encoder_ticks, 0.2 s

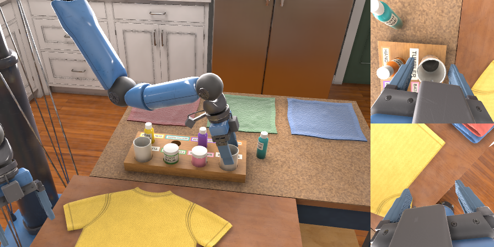R joints -11 3 125 -5 -103 9, 498 -150 919, 42 0 -91, 0 -100 0, 94. L joints 19 25 89 -4 -95 12, 608 414 886, 28 17 -95, 53 -85 0, 74. Torso joints 652. Base. Camera 1111 -221 1541, -61 55 -57, 67 74 -1
1918,2083,3468,1993,874,2153,94,2265,2333,3058,2002,964,2185,74,652,0,0,2048

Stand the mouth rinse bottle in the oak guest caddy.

1918,2083,3467,1993,874,2153,94,2280,2367,3074,2006,911,2165,71,652,0,0,2048
